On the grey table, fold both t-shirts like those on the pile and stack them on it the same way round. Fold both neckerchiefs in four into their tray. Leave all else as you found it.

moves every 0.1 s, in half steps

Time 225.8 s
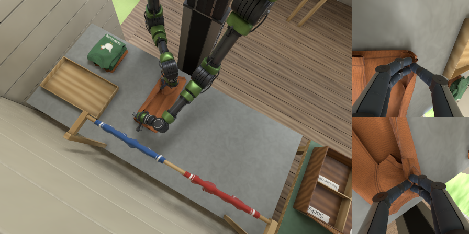C576 R496770375468590531436456562000t500494645i512506646m488505645e479722453 L452778318456586524424450541000t500507646i512495647m488495647e545711359

R545530476510520510500 L515512493510500521500
R541534477510518509500 L515512493512500520500
R537536479510518509500 L515514493509500519500
R531536482507516507500 L513514496509500517500
R526532487507514505500 L510512496506498513500
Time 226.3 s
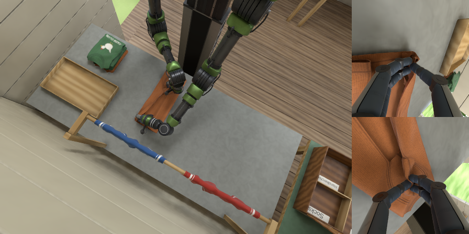C576 R503776371467585541446448566000t500494645i512506646m488505645e482722442 L455781317445578529431438537000t500507646i512495647m488495647e546709355

R521526490505510503500 L508508499506498511500
R513516496
hold
hold
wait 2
R500500502500500502500
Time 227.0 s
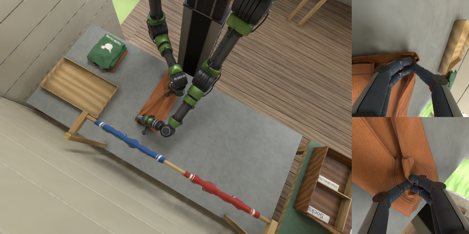C576 R505779370468584543449446567000t500494645i512506646m488505645e483722439 L455781317442576531433435535000t500507646i512495647m488495647e546708354

hold
L500500502
hold
hold
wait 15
R500496502t500522487i500481490m500484492 L498494502t500475485i500519490m500519490
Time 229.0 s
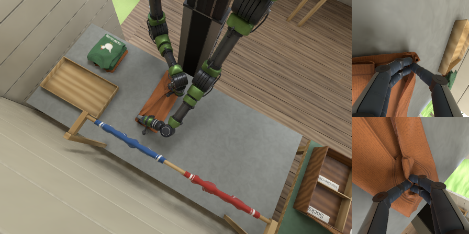C576 R505779370467584543450446567000t500494645i512506646m488505645e484722439 L455782317442576531433435535000t500507646i512495647m488495646e545708353

R500494502t500513492i500490494m500493496 L498490502t500484491i500510494m500510494
R500490502t500496499i500505499m500507500 L500488502t500501497i500496498m500496498
R500490502t500485501i500514500m500515501 L500488502t500512500i500487500m500487500
Rt500483502i500516501m500516502 L500490502t500515501i500485501m500486501
hold
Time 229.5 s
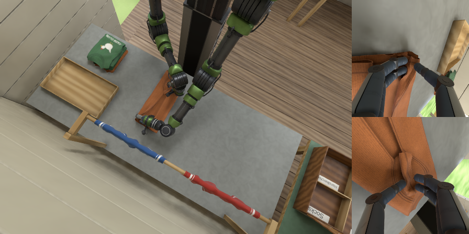C576 R505778370467584543450445567022t500480645i512519646m488519646e484722439 L455780317442576530433435535018t500518645i512484646m488483646e546709354

Rt500495500i500505500m500505500 Lt500505500i500495500
R502498500t500499500i500501500m500501500 Li500498500m500499500
Rt500501500 Lt500499500
hold
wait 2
R499498504495500497500 L500498502497500496500
